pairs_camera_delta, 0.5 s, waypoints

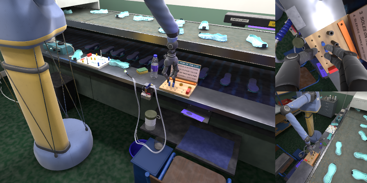R 253 -119 1453, 3 80 60, 89 -30 35, 21, tips 0 -22 177, 15 21 178, -15 21 178. Base. Camera 1562, 1 -83 -55

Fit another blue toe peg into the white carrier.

position x=+37 y=+26 z=+2 rotation rx=-0.5 ry=+7.5 rz=+4.6 grip=-1 thumb thumb_x=+0 thumb_y=+0 thumb_z=+0 index index_x=+0 index_y=+0 index_z=+0 | base forward=+0 left=+0 turn_left=+0.0
